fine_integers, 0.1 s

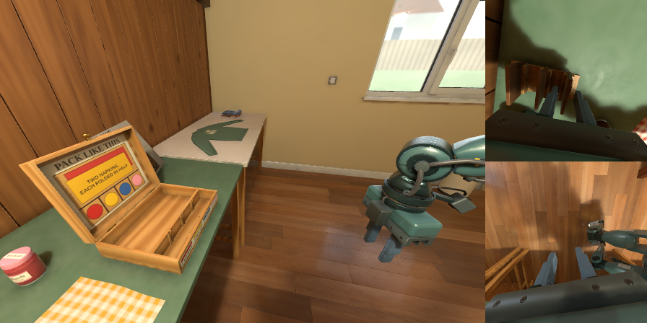R 358 -300 173, -1 1 -100, -100 0 1, 36. L 74 765 49, 0 -1 -100, -9 -100 1, 30. Base. Camera 121 -4 508, 88 -3 -46, -4 -100 0
35777,-30040,17316,22146,-22225,-211,3597,7392,76530,4869,31321,-1440,-49,3048,0,0,0

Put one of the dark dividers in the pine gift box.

35779,-30036,17314,22146,-22223,-211,3597,7382,76529,4877,31328,-1442,-43,48,2,-7,1
